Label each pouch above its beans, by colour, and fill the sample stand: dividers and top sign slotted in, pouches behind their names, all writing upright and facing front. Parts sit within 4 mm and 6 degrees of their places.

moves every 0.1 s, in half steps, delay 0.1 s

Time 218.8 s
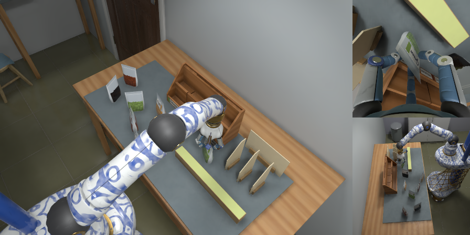C552 R533743406500600501428499569036t500474647i523513647m478513647e493640348

R504456501t500505499i493497498m506497498
R503442500t500502500i498499500m502499500
R501440498501500498500t500505499i494496498m506497498
R512446486503502495500t500499501i502501501m499501501
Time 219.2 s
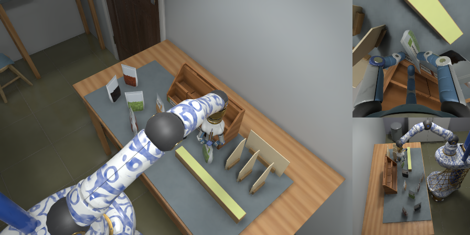C552 R533734406500600501428499569028t500477646i519511646m481511646e490634345

R526458467506504492500
R546466442508506489500i503502501
R559472422510506485500t500499500
R569478412511506484500
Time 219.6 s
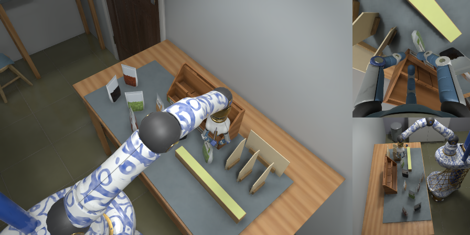C552 R541725397508599506430501571030t500477647i520512647m480511646e489625335

R571486408511506484500
R575488406513506485500
R575486406513504485500
R567488415510504485500
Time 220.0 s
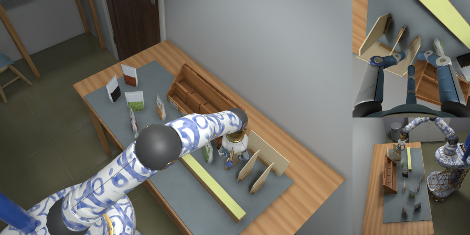C552 R557722377520597515433502574031t500477647i521512647m480511647e490621321

R558490428509506487500
R541492448507504490500
R528494466505502493500
R513498485
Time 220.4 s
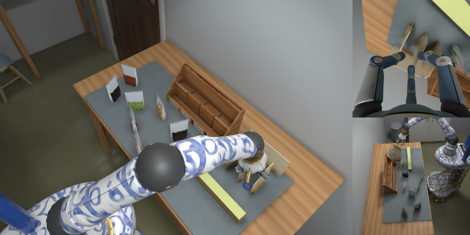C552 R569720364529594521436503576031t500477647i521512647m480511647e491621312

R503500495
hold
R500498500
hold
hold
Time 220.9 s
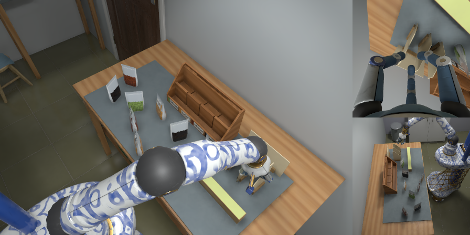C552 R570719362529593521436503577031t500476647i521512647m480511647e491621312

R500500500 B501504500
B504514500
B508527500
B512540500
B515550500
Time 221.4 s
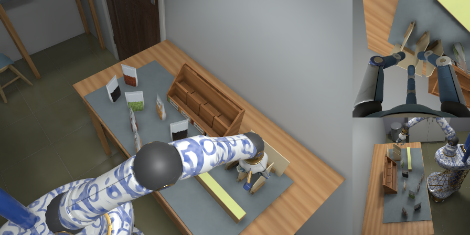C552 R566719370529593521436503577031t500476647i521512647m480511647e486621322

B516555500
B516556500
B515553500
B514545500
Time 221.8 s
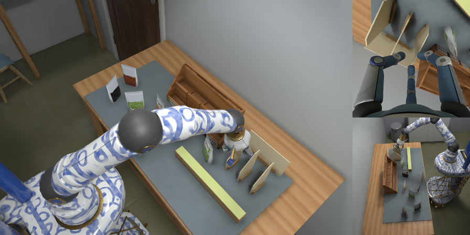C552 R555719392529593521436503577031t500476647i521512647m480511647e475621344

B511534500
B506521500
hold
hold
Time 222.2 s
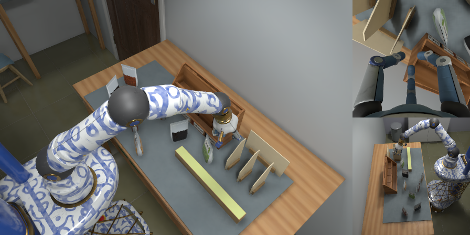C552 R549719405530593521436503577031t500477647i521512647m480511647e471621354

hold
hold
hold
hold
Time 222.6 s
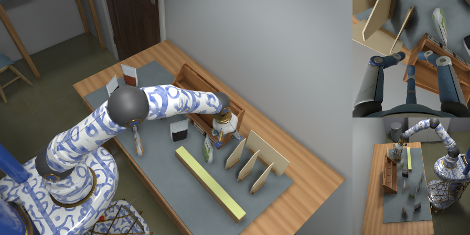C552 R550719404529593521436503577031t500477647i521512647m480511647e471621353

R514504473502502497500
R527510451506502492500
R535518449507502493500
R533522467506502495500
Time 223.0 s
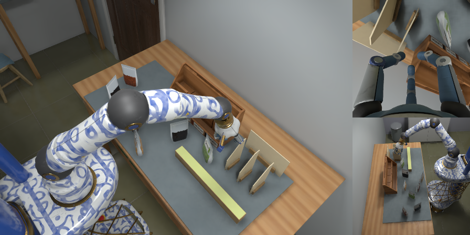C552 R554721397533592523437503577031t500477647i521512647m480512647e472623348

R522516486
hold
R501500498
hold
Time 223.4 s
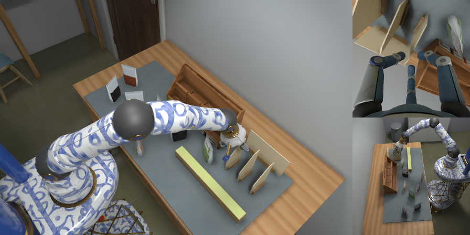C552 R558723394535590525437503578031t500477647i521512647m480512647e474625346

R500500500
hold
hold
hold
R505516506t500505500i495497500m504498500
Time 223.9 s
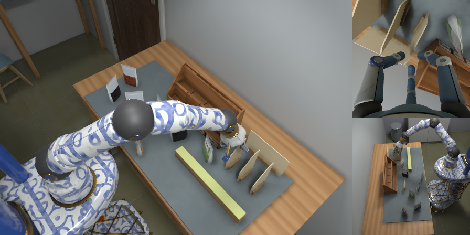C552 R558724394535590525437503578031t500477647i521512647m480512647e474625346

R510532514502500501500
R512536514t500505500m504497500
R511532508t500505500i495497500m504497500
R505520503t500505500i495497500m504497500
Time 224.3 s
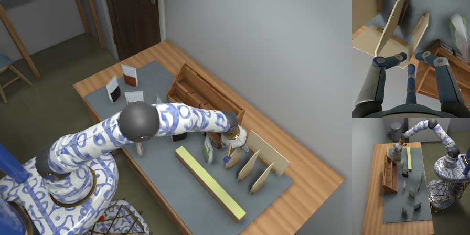C552 R560730397534591525437502578021t500482647i516509647m484509647e478630348

Rt500505500i495497500m505498500
Rt500505500i495497500m505498500
R500498500t500505500i495497500m505498500
Rt500505500i495497500m505497500
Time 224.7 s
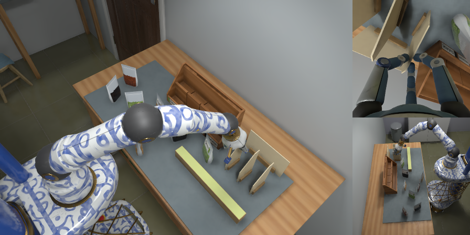C552 R560732397534590525437502578009t500488647i511506647m489507647e479630348

Rt500501500i494497500m505497500
Ri499499499m505496499
Rt500503499i497498498m502498499
Rt500513494i487492491m512493492
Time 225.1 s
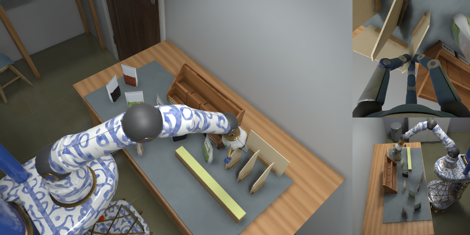C552 R560731397534590525437502578004t500488648i508505648m492505648e479630348

Rt500522487i476486482m521487483
Rt500526483i471482475m528483475
hold
R500496500i473482476m526483477
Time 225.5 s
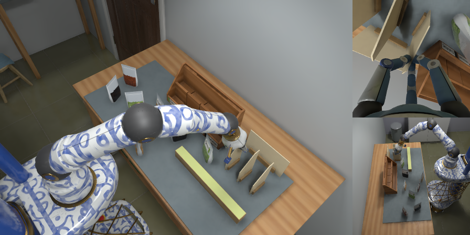C552 R560731397534590525437502578000t500491646i505505646m494505646e479630348

R500478500
R500458500
R499446502
R495436507497498500500
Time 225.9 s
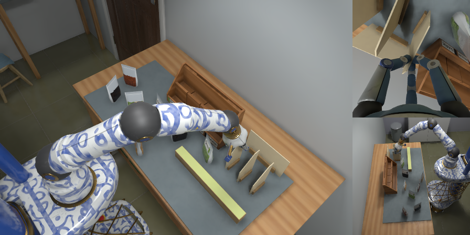C552 R560725397535590525438502578000t500492646i505504646m495505646e476627348

R482422522496494499500
R469408537493492500500
R458406553492494501500i474481476m525482477
R447412568493494503500
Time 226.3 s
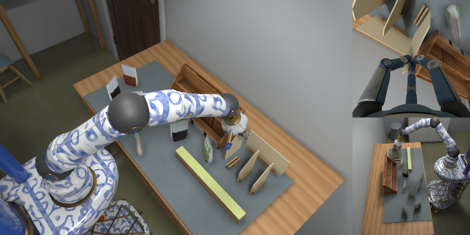C552 R556708402534591523434505575000t500492646i505504646m495504646e468618352

R442428584
R438446593500498503500
R434470598504502505500
R432486601507504505500
